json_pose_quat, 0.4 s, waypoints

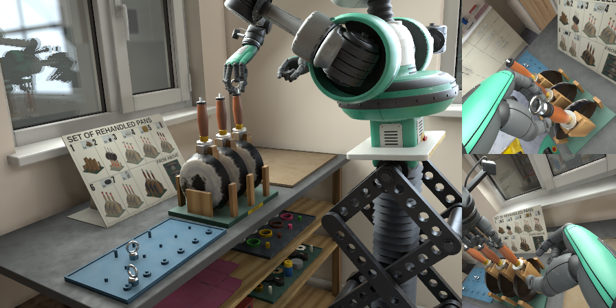R 390 -183 383, 1 88 -47, 100 -2 0, 21, tips 14 22 125, 15 72 126, 6 43 74, -10 40 66, -22 39 59. L 470 10 359, 1 -3 -100, -26 -96 3, 27, tips 15 -26 125, 23 -68 125, 6 -67 125, -10 -40 66, -21 -39 60. Base. Camera -274 1145 490, 55 -80 -25, -83 -56 -6
{"right": {"position": [0.390, -0.183, 0.383], "rotation": [0.359, -0.612, -0.603, -0.366], "gripper": 0.021, "thumb": [0.014, 0.022, 0.125], "index": [0.015, 0.072, 0.126], "middle": [0.006, 0.043, 0.074], "ring": [-0.010, 0.040, 0.066], "little": [-0.022, 0.039, 0.059]}, "left": {"position": [0.470, 0.010, 0.359], "rotation": [0.016, 0.991, -0.133, 0.007], "gripper": 0.027, "thumb": [0.015, -0.026, 0.125], "index": [0.023, -0.068, 0.125], "middle": [0.006, -0.067, 0.125], "ring": [-0.010, -0.040, 0.066], "little": [-0.021, -0.039, 0.060]}, "base": [0.000, 0.000, 0.000]}

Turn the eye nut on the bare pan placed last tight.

{"right": {"position": [0.389, -0.183, 0.383], "little": [-0.021, 0.040, 0.059]}, "left": {"position": [0.469, 0.010, 0.360], "rotation": [0.015, 0.997, -0.082, 0.005], "gripper": 0.026, "thumb": [0.016, -0.027, 0.125], "index": [0.024, -0.067, 0.126], "middle": [0.006, -0.067, 0.126], "ring": [-0.010, -0.040, 0.065]}}
